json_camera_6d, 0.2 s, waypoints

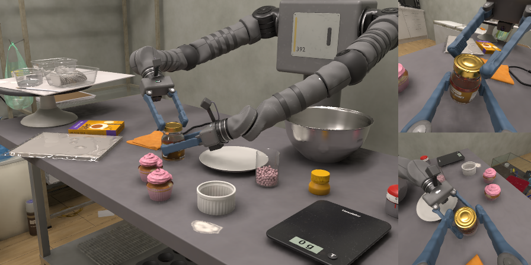R -78 -30 1263, 38 80 -46, -87 15 -46, 57. L -79 38 1286, -86 25 43, 36 -28 89, 66. Camera 463, 0 -95 -30
{"right": {"position": [-0.078, -0.030, 1.263], "rotation": [0.304, -0.579, -0.757, -0.874, 0.147, -0.464], "gripper": 0.057}, "left": {"position": [-0.079, 0.038, 1.286], "rotation": [-0.347, -0.926, -0.150, 0.364, -0.280, 0.888], "gripper": 0.066}}

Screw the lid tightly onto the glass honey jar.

{"right": {"position": [-0.077, -0.027, 1.264], "rotation": [0.297, -0.586, -0.754, -0.877, 0.145, -0.459], "gripper": 0.080}, "left": {"position": [-0.079, 0.038, 1.286], "rotation": [-0.348, -0.925, -0.150, 0.363, -0.281, 0.888], "gripper": 0.045}}
